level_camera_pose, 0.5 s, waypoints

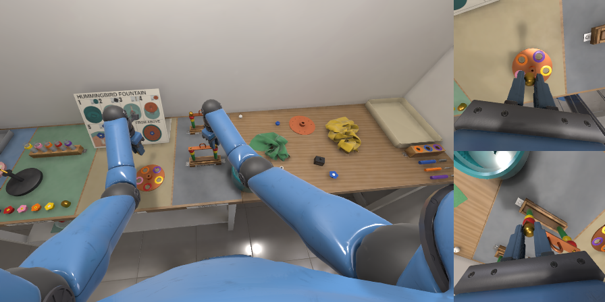R -58 732 537, 0 100 0, -68 0 -73, 21. L -401 717 489, 0 100 0, 94 0 -33, 21. Base. Camera 891, 0 83 56, 100 0 0
R486683384500600500432500427021 L400679372500600500594500467021 B500500500

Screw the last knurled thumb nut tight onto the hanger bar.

R485683384500600500402500522000 L400679372500600500595500467000 B501500500
